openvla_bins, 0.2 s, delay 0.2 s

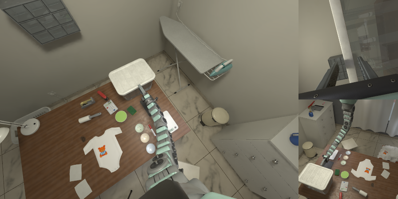R -88 -112 925, -52 -80 31, 0 36 93, 52. Base. Head -31 69. Camera 1833, 0 -36 -93

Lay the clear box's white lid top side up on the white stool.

128 127 125 128 127 128 120 128 128 128 128 128
